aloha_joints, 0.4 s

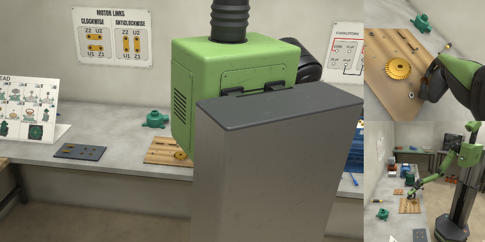R joints 22 7 60 -46 11, 608 -239 0, 0 0 -100, 98 -20 0, 9, tips 18 29 107, 18 63 108, 6 44 65, -10 41 57. Torso joints 847. Base. Camera -434 299 767, 81 -36 -46, -40 -92 2
[0.389, 0.124, 1.049, -0.801, 0.189, 0.10, 0.018, 0.029, 0.107, 0.018, 0.063, 0.108, 0.006, 0.044, 0.065, -0.010, 0.041, 0.057, 0.847, 0.000, 0.000, 0.000]

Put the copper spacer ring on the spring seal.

[0.382, 0.130, 1.188, -0.905, 0.225, 0.00, 0.018, 0.034, 0.104, 0.019, 0.056, 0.105, 0.006, 0.045, 0.063, -0.010, 0.042, 0.056, 0.848, 0.000, 0.000, 0.000]
